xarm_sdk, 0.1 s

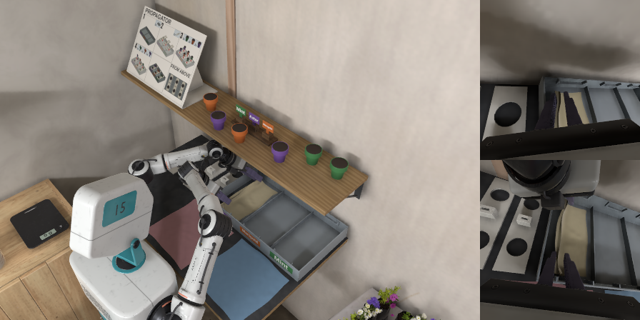R 557 66 935, 50 -21 -84, -7 -98 20, 20. L 743 53 934, 54 -42 -73, -7 -89 46, 20. Base. Camera -228 -747 2153, 55 51 -66, 68 -74 -1
right.set_servo_cartesian([557.1, 65.6, 935.0, 166.4, -30.2, 2.9])
right.set_gripper_position(130)
left.set_servo_cartesian([743.3, 53.4, 933.5, 147.8, -30.5, 13.2])
left.set_gripper_position(131)
base.move(0.0, 0.0, 0.0)

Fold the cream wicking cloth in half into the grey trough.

right.set_servo_cartesian([557.0, 64.8, 937.5, 166.3, -30.2, 2.9])
right.set_gripper_position(163)
left.set_servo_cartesian([743.5, 55.1, 934.6, 148.2, -30.8, 13.1])
left.set_gripper_position(153)
